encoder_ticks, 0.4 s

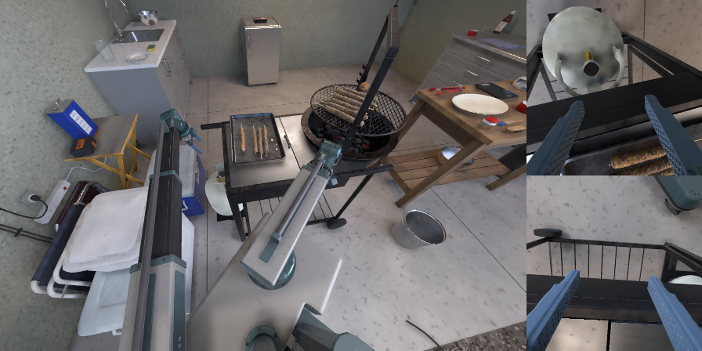R joints 88 2 7 0 -90 -42, 63 -579 885, 0 0 -100, 72 69 0, 80. L joints -40 236 219 16 -77 -98, 704 -463 899, 0 -34 -94, 69 -68 25, 71. Torso joints 634. Camera 3 -64 1577, 34 -50 -80, -83 -56 0
3053,2,7,2049,1023,1570,80,1592,236,219,2226,1169,932,71,634

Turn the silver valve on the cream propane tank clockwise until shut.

3053,2,7,2049,1023,1570,80,1590,237,220,2221,1165,935,71,590
